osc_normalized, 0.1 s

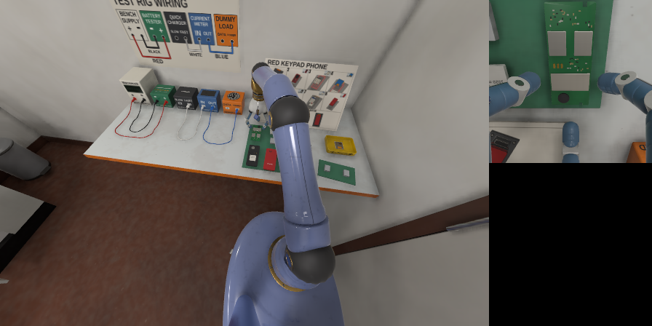R 649 120 51, 1 -1 -100, 60 80 0, 60, tips 0 -40 147, 32 18 147, -32 19 146. Base. Camera 12 155 618, 57 3 -82, 5 -100 0

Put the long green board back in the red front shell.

[0.000, 0.001, -0.007, 0.000, 0.000, 0.000, 0.15, 0.000, 0.000, 0.000, 0.000, 0.000, 0.000, 0.000, 0.000, 0.000, 0.000, 0.000, 0.000]
